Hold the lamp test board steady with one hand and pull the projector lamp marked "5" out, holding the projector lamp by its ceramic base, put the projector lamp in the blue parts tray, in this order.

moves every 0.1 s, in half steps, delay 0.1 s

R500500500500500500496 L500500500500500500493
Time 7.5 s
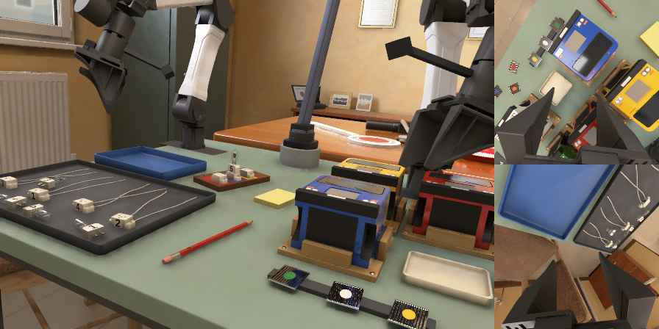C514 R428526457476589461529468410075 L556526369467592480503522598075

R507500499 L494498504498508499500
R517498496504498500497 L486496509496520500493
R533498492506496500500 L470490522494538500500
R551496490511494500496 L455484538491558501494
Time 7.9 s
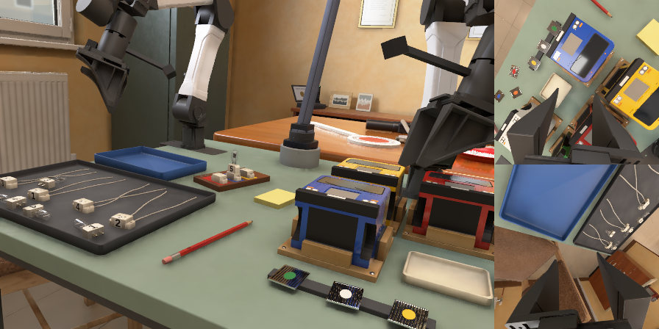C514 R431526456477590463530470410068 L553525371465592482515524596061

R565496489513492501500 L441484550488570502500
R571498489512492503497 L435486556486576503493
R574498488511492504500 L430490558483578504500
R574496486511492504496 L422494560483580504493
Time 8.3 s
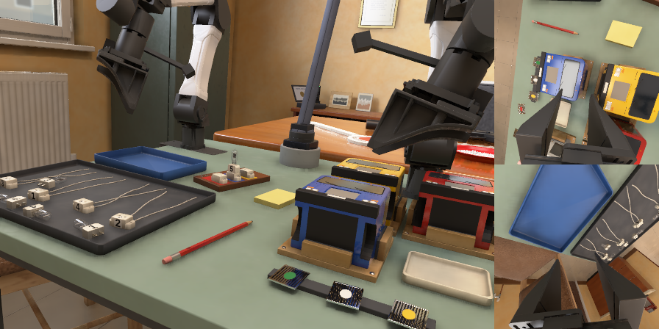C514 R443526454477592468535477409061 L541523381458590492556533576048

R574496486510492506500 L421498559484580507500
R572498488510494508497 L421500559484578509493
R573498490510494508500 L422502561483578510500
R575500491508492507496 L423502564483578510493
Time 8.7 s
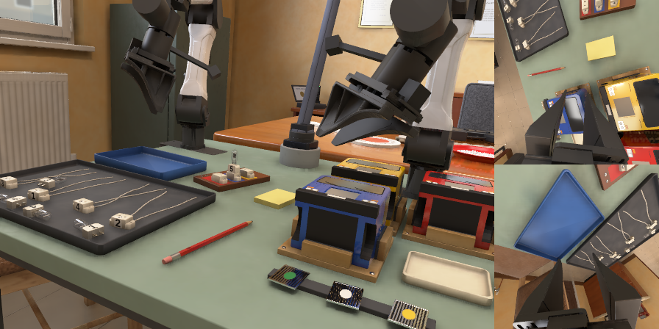C514 R457525451475593473541485410054 L527523391453588506583542536034

R575500491507492509500 L424504567482578512500
R575502491506492511497 L423506568483578515493
R571502489506490513500 L426508567483578515500
R569502484504490512496 L427512565483578517494
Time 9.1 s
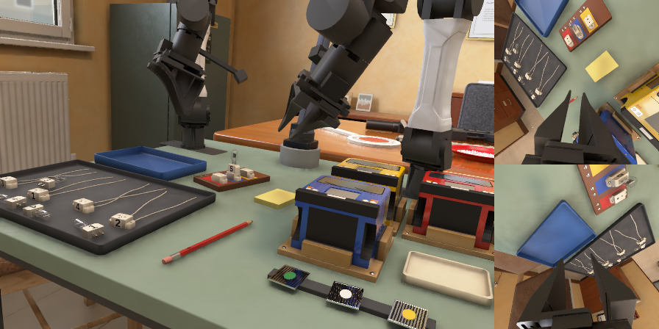C514 R471525449470592475547491412047 L512524404452585520585551487020

R569502482504490512500 L430516563484576519500
R571502483501490513497 L431520561486576520494
R572504486500488515500 L432522557486576520500
R571506485498486516496 L433522555487576523494
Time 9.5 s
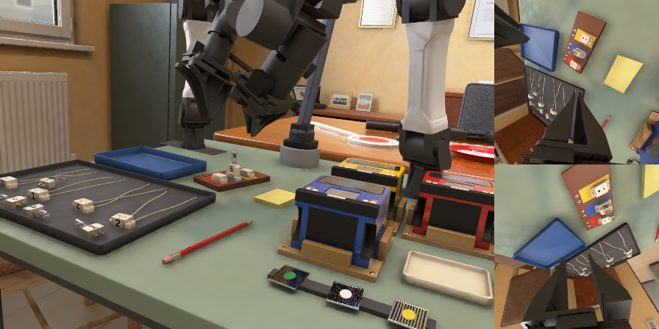C514 R482525447465590474552495415040 L501527413454583533565556449006

R571510485495484517500 L440524554488576525500
R572512481493482519500 L446526554490576526500
R565514478490480520500 L455528549490572526500
R554516478488480519500 L465528540492564525500
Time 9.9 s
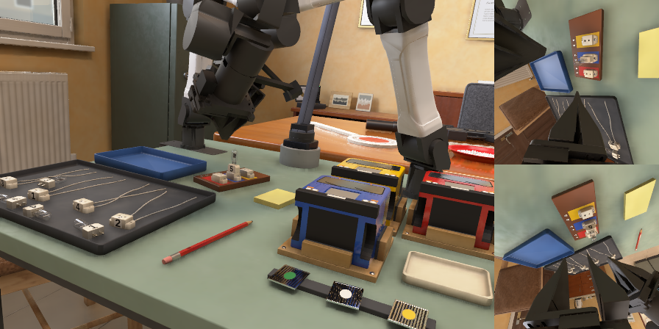C514 R497528443458584465563499422036 L489532424462579548518558420000

R537514482490484515500 L473524530494550519500
R523510485491488512500 L484518519497534514500
R511506489 L489510511497520507500
R504504495497496503500 L496506505
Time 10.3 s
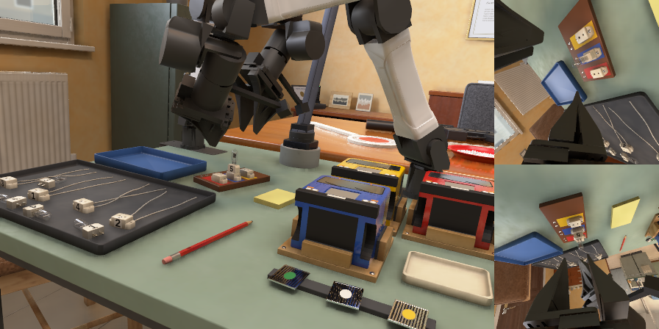C514 R502530440455578457569500428036 L485535428467577555492555417000

hold
hold
R499500497 L499502502
R497508492 L500506506502502501500
R494518487500498500500 L498514510
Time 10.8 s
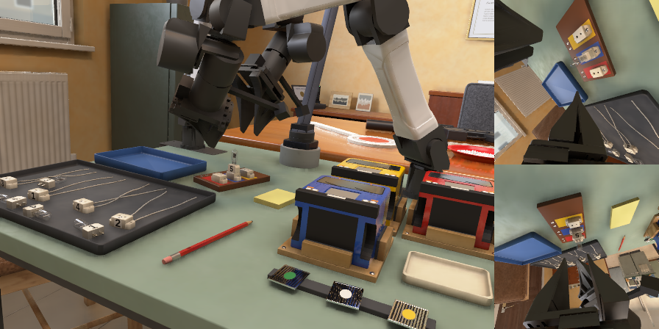C514 R502530440455578456570500428036 L485536428467577555491555417000

R487532480502498501500 L497526512501504503500
R482544476502498501500 L495534513
R478552474502498501500 L494540510501504503500
R477554476502498501500 L494540510
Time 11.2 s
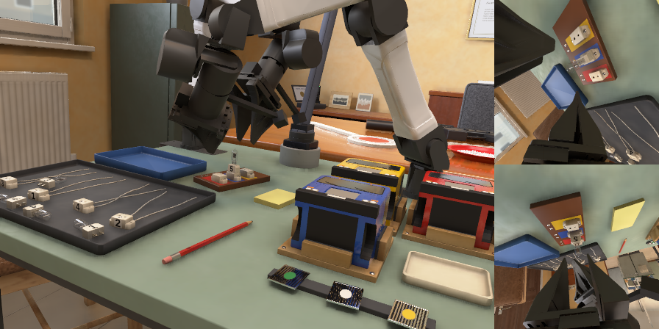C514 R499536436455578456571501429036 L484540430467576556488555418000

R480548479 L494538510
R483540483 L496534511
R490530487 L496526509
R494520493 L497516507
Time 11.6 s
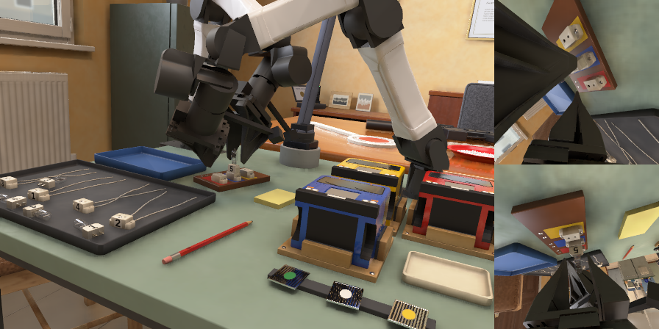C514 R496545432455578456571501430036 L483547432467576556487556418000

R499510497
R501506498500498500500
L499502502500500500500
hold
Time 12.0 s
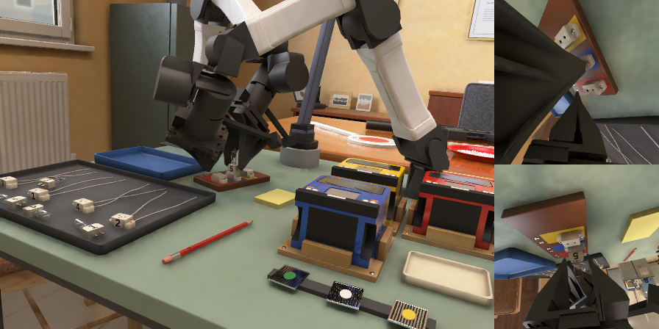C514 R495547432455578456571501430036 L483548433467576556487556418000

L499504502
L500510504
L501516507
L502516505
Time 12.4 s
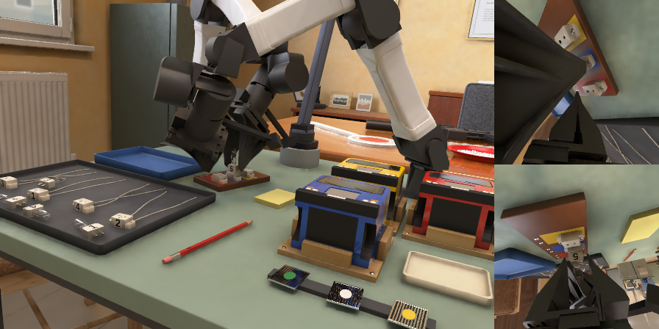C514 R495547432455578456571501430036 L483549433467576557487556418000

R500500500500500500496 L502516501498500499500
L504522491493500497500
R500502500500500500468 L508532480485502494500
L515548467475502492500
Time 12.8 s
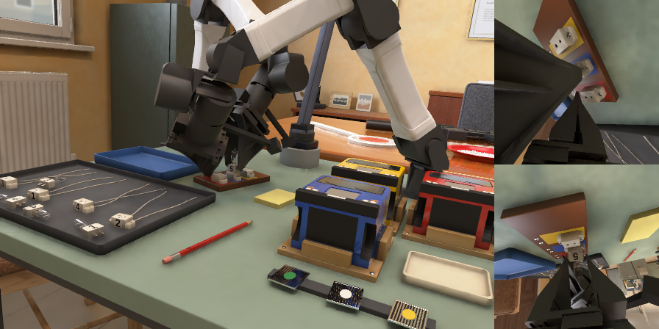C514 R495547432455578456571501430023 L483551434467576556487555418000

L521564452464504488500
L527580433452504485500
R500500500 L530592415440506483500
R499496497497500501500 L522592407436506487500
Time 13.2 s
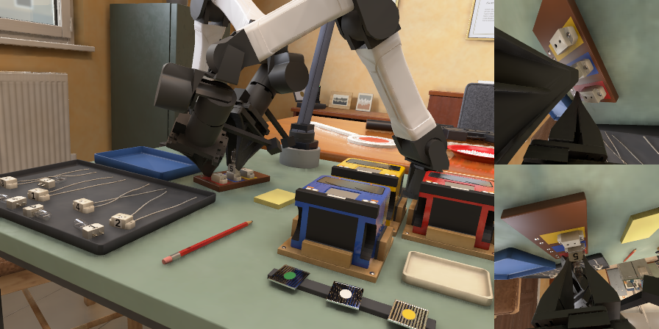C514 R496547432455578456571501430023 L484554433469577555488554417000

R498492495 L512582404435506491500
R497486492495500502500 L511580403
R497482492494500504500
R494478493 L512580406436506494500
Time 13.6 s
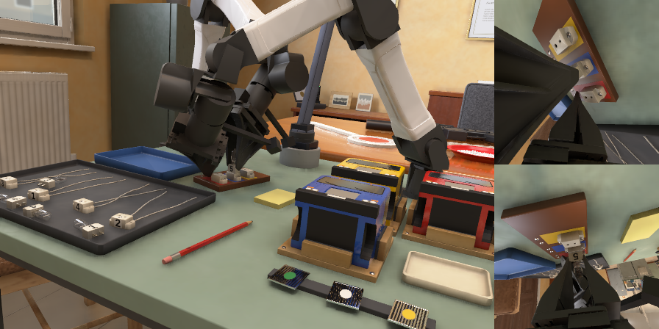C514 R496546432456578456572501430023 L484554433470578555489554417000

R491474494
R490472498
R490476503
R490486503
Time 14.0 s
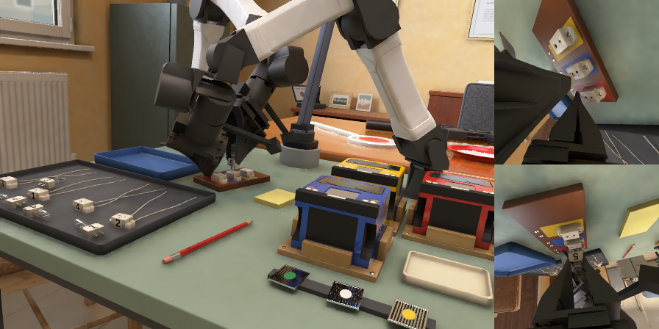C514 R495543432455577454571500430023 L484554433469578555488554417000

hold
hold
hold
R497482503500500500500 L510558433453504494500
R497468507502500501500 L510542454468504494500
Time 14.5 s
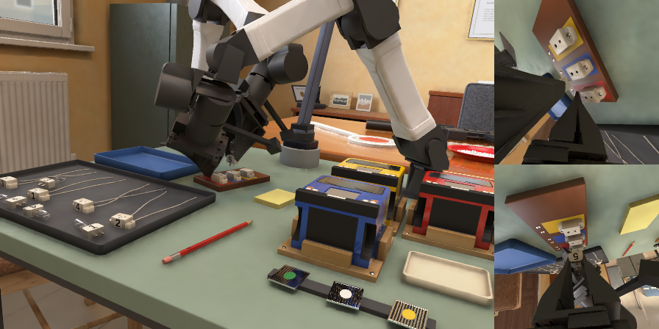C514 R494541432455577454571500430023 L484554433469578555488554417000

R497460514504500500500 L508538458470502494500
R491462518505500498500 L514546460471502491500
R476468529509500493500 L507532471478502496500
R455474536513500488500 L500514483487502499500
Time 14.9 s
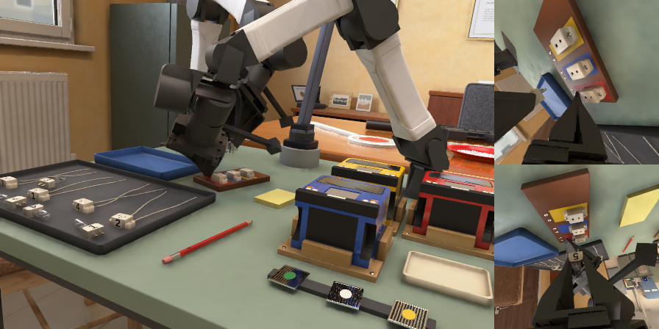C514 R493534435456579457571501430023 L483552433468576556488556418000

R434486541524500477500 L499498491495500502500
R423496542532500468500 L499482497499500502500
R411504544536500463500 L504466495
R402508545537500461500 L511450494497498501500
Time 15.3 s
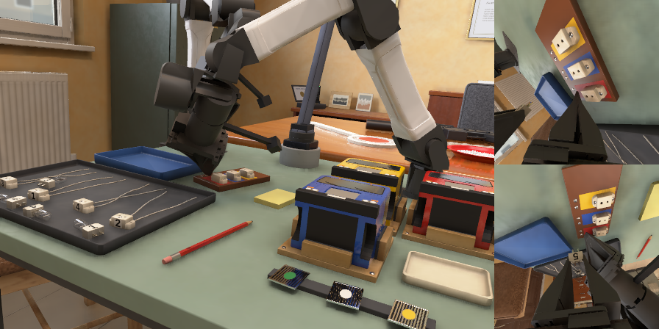C514 R479533443471592473571502430023 L483549433467575557487556418000

R401514544537500461500 L520440493497488501500
R401518543538500459500 L526434493497476501525
R408524541540500460500 L538434498500466500500
R421528537540500460500 L547438501500462500539
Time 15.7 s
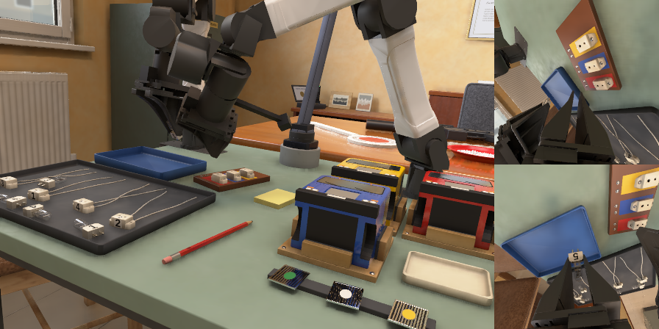C514 R460536450495600497572501430023 L488537433460576552497555417025

R438532531536500463500 L554444504500464500500
R455534525530500467500 L553454506500468500528
R472530517522500477500 L543466504500476500500
R486522509515500484500 L532478502500484500500
